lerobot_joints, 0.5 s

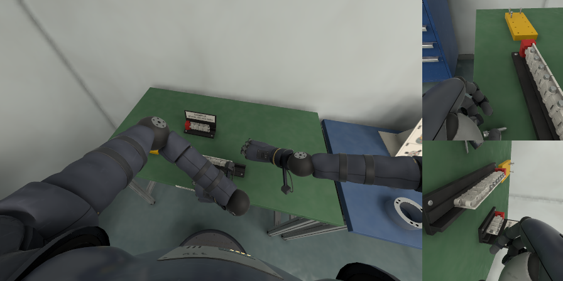R joints 78 54 -118 118 -14 -21 26, 499 -117 106, 76 6 -64, -7 100 0, 25, tips 15 19 124, 15 74 125, 7 44 74, -10 40 66, -22 39 59. L joints 68 -1 -124 104 55 -113 -133, 367 55 27, 57 1 -82, 10 -99 5, 10, tips 17 -29 106, 18 -65 107, 6 -43 74, -10 -40 66, -21 -39 60. Torso joints 769. Base. Head 7 54. Camera 123 7 652, 59 7 -81, 12 -99 0
{"right_j1.pos": 78.0, "right_j2.pos": 54.2, "right_j3.pos": -117.7, "right_j4.pos": 118.5, "right_j5.pos": -13.6, "right_j6.pos": -21.2, "right_j7.pos": 25.7, "right_grip.pos": 26, "right_thumb_x.pos": 14.8, "right_thumb_y.pos": 19.1, "right_thumb_z.pos": 124.4, "right_index_x.pos": 15.1, "right_index_y.pos": 74.3, "right_index_z.pos": 125.5, "right_middle_x.pos": 6.7, "right_middle_y.pos": 43.9, "right_middle_z.pos": 73.6, "right_ring_x.pos": -9.9, "right_ring_y.pos": 40.2, "right_ring_z.pos": 65.7, "right_little_x.pos": -21.6, "right_little_y.pos": 39.4, "right_little_z.pos": 59.4, "left_j1.pos": 68.5, "left_j2.pos": -1.3, "left_j3.pos": -123.6, "left_j4.pos": 104.0, "left_j5.pos": 54.9, "left_j6.pos": -112.7, "left_j7.pos": -132.7, "left_grip.pos": 11, "left_thumb_x.pos": 17.2, "left_thumb_y.pos": -29.0, "left_thumb_z.pos": 106.2, "left_index_x.pos": 17.5, "left_index_y.pos": -64.9, "left_index_z.pos": 107.5, "left_middle_x.pos": 6.2, "left_middle_y.pos": -43.4, "left_middle_z.pos": 74.3, "left_ring_x.pos": -9.8, "left_ring_y.pos": -40.0, "left_ring_z.pos": 66.1, "left_little_x.pos": -21.5, "left_little_y.pos": -38.9, "left_little_z.pos": 60.0, "t1.pos": 769.3, "forward.pos": 0.0, "left.pos": 0.0, "turn_left.pos": 0.0, "pan.pos": 6.6, "tilt.pos": 53.6}

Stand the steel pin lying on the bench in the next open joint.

{"right_j1.pos": 78.2, "right_j2.pos": 54.2, "right_j3.pos": -117.8, "right_j4.pos": 118.6, "right_j5.pos": -13.4, "right_j6.pos": -21.2, "right_j7.pos": 25.7, "right_grip.pos": 26, "right_thumb_x.pos": 14.7, "right_thumb_y.pos": 19.4, "right_thumb_z.pos": 124.4, "right_index_x.pos": 15.0, "right_index_y.pos": 75.0, "right_index_z.pos": 125.6, "right_middle_x.pos": 6.7, "right_middle_y.pos": 43.8, "right_middle_z.pos": 72.8, "right_ring_x.pos": -9.9, "right_ring_y.pos": 40.3, "right_ring_z.pos": 65.2, "right_little_x.pos": -21.4, "right_little_y.pos": 39.4, "right_little_z.pos": 59.4, "left_j1.pos": 66.5, "left_j2.pos": -1.8, "left_j3.pos": -123.7, "left_j4.pos": 101.7, "left_j5.pos": 53.5, "left_j6.pos": -114.3, "left_j7.pos": -137.0, "left_grip.pos": 11, "left_thumb_x.pos": 17.8, "left_thumb_y.pos": -28.1, "left_thumb_z.pos": 105.7, "left_index_x.pos": 17.0, "left_index_y.pos": -64.8, "left_index_z.pos": 107.4, "left_middle_x.pos": 6.1, "left_middle_y.pos": -43.2, "left_middle_z.pos": 74.7, "left_ring_x.pos": -10.6, "left_ring_y.pos": -40.0, "left_ring_z.pos": 66.1, "left_little_x.pos": -21.3, "left_little_y.pos": -38.9, "left_little_z.pos": 60.0, "t1.pos": 768.2, "forward.pos": 0.0, "left.pos": 0.0, "turn_left.pos": 0.0, "pan.pos": 6.6, "tilt.pos": 53.6}
